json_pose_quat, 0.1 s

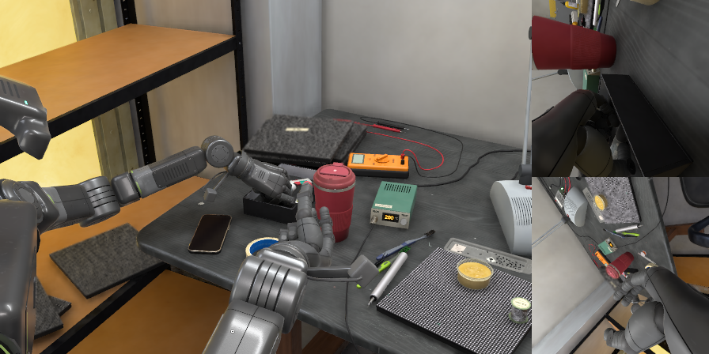R 533 -57 1112, 31 87 38, 37 26 -89, 40, tips 15 19 125, 24 75 125, 6 74 125, -10 40 66, -22 39 59. L 643 543 770, 46 43 -78, -68 73 1, 14, tips 17 -26 106, 17 -67 108, 7 -44 73, -10 -41 62, -22 -40 57. Camera 304 -763 1546, 20 86 -46, 97 -25 -4
{"right": {"position": [0.533, -0.057, 1.112], "rotation": [0.794, -0.554, 0.021, -0.249], "gripper": 0.040, "thumb": [0.015, 0.019, 0.125], "index": [0.024, 0.075, 0.125], "middle": [0.006, 0.074, 0.125], "ring": [-0.010, 0.040, 0.066], "little": [-0.022, 0.039, 0.059]}, "left": {"position": [0.643, 0.543, 0.770], "rotation": [0.310, -0.342, 0.878, 0.125], "gripper": 0.014, "thumb": [0.017, -0.026, 0.106], "index": [0.017, -0.067, 0.108], "middle": [0.007, -0.044, 0.073], "ring": [-0.010, -0.041, 0.062], "little": [-0.022, -0.040, 0.057]}}

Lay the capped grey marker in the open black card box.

{"right": {"index": [0.024, 0.075, 0.126], "ring": [-0.010, 0.041, 0.066], "little": [-0.021, 0.039, 0.059]}, "left": {"position": [0.643, 0.542, 0.774], "gripper": 0.013, "index": [0.017, -0.067, 0.107], "middle": [0.007, -0.044, 0.074], "ring": [-0.010, -0.041, 0.064], "little": [-0.021, -0.039, 0.059]}}
